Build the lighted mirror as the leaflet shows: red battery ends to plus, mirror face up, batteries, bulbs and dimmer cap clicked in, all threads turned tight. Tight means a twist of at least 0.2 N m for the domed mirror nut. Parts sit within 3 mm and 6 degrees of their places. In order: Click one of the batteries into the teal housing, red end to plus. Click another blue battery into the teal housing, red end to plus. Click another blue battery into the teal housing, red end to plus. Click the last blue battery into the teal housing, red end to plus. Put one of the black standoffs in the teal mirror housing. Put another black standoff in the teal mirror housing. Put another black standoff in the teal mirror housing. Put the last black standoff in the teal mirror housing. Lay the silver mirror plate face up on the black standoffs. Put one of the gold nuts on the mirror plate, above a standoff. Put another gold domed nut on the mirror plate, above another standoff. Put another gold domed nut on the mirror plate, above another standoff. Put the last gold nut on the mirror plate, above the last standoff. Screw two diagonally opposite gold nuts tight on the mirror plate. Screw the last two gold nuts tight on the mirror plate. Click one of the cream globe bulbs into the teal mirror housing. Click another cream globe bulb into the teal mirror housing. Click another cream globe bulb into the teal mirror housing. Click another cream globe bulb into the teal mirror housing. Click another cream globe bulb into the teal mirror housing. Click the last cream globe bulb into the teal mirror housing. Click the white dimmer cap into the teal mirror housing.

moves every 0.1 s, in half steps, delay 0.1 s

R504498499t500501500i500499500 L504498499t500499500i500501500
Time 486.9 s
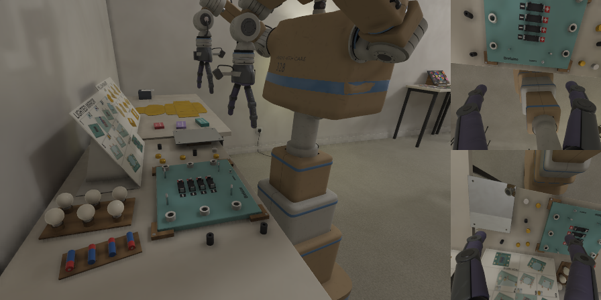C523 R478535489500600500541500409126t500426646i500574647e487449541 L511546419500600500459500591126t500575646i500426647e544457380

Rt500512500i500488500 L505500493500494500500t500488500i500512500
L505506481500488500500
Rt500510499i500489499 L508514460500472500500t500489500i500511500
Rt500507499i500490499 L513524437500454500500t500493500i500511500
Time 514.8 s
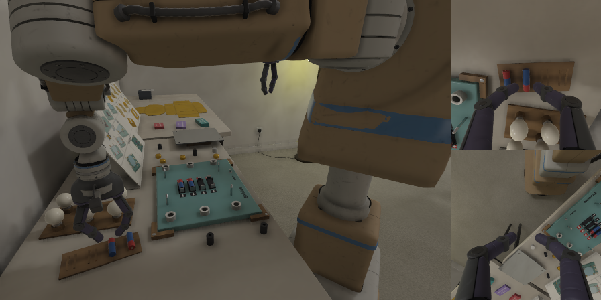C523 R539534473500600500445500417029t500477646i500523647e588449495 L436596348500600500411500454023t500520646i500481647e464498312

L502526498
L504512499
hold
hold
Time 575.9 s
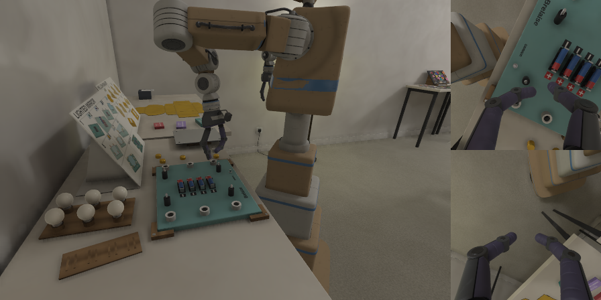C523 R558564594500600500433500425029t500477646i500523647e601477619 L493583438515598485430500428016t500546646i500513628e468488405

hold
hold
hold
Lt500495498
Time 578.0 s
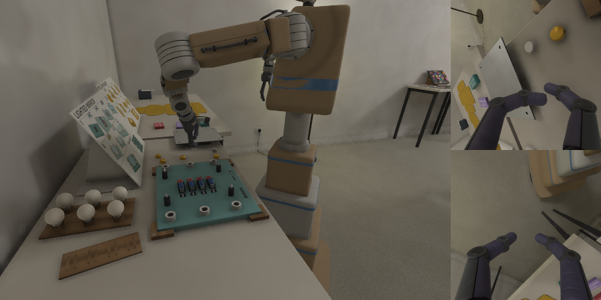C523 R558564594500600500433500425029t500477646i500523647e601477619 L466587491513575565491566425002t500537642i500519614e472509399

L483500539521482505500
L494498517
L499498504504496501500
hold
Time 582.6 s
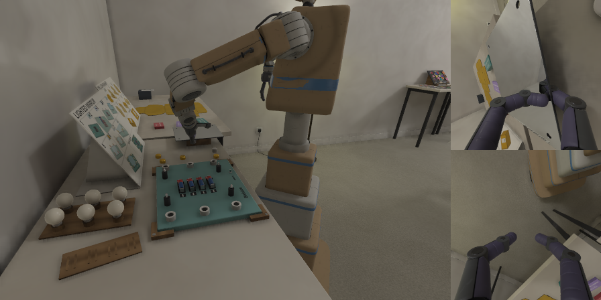C523 R558564594500600500433500425029t500477646i500523647e601477619 L463591511503564577497577436000t500520641i500521612e473518409

L503464477
L506460455
L508464430
L510474414e514468425
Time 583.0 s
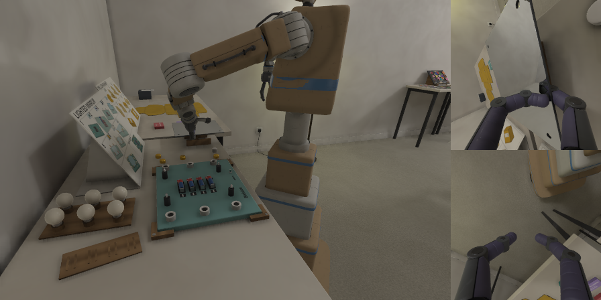C523 R558564594500600500433500425029t500477646i500523647e601477619 L464584505503564577497577436000t500520641i500521611e473513399

L511482406e523474420
L513488405502500500500e529478423
L513494405
L511496406
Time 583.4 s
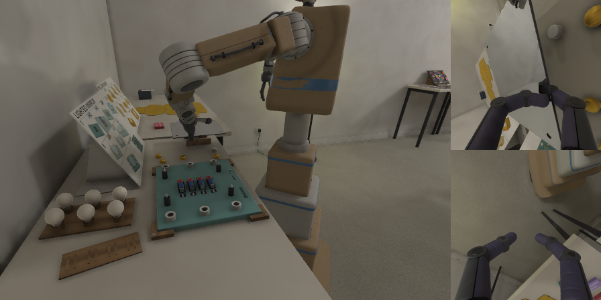C523 R558564593500600500433500425029t500477646i500523647e601477619 L466582485502564577498577436000t500520641i500521611e479508382

L513496405
L513496405
L510496404
L511498406
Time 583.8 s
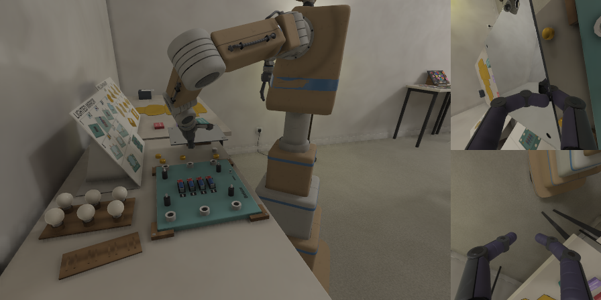C523 R558564593500600500433500425029t500477646i500523647e601477619 L468581465502564577498577436000t500520641i500521611e490503368

L513498405
L513498407
L511498408
L511498406
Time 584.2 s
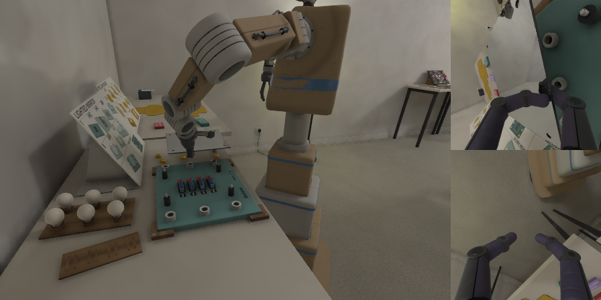C523 R558564593500600500433500425029t500477646i500523647e601477619 L470581445502564577498577436000t500520641i500521611e500498358

L511498408
L513498407
L513496407
L513496405
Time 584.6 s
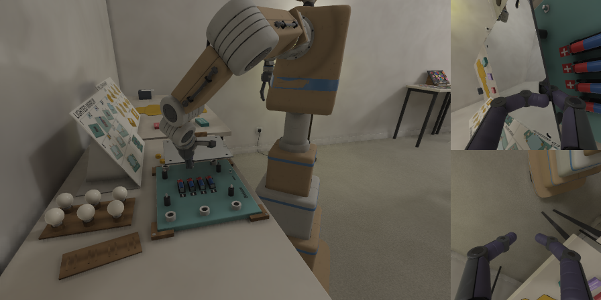C523 R558564593500600500433500425029t500477646i500523647e601477619 L472581425502564577498577436000t500520641i500521611e509494353

L511498408
L511500408
L512506415
L510510432
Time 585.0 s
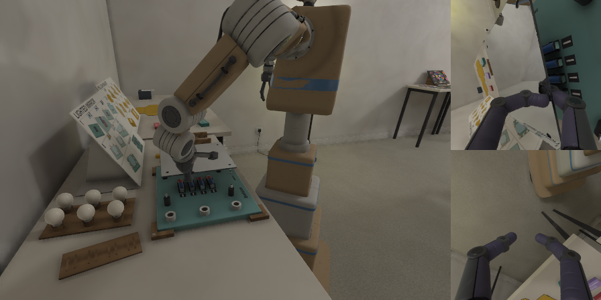C523 R558564593500600500433500425029t500477646i500523647e600477619 L474582405502564577498577436000t500520641i500521611e514491351

L506514457
L503512479
L503508492
hold
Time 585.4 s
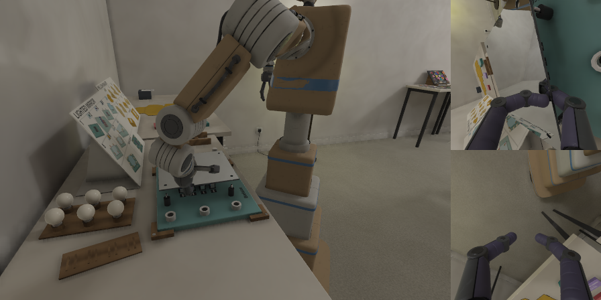C523 R558564593500600500433500425029t500477646i500523647e600477619 L475585397503563577498577437000t500520641i500521611e512492352

hold
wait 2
L502496502
L503496504
L503496504
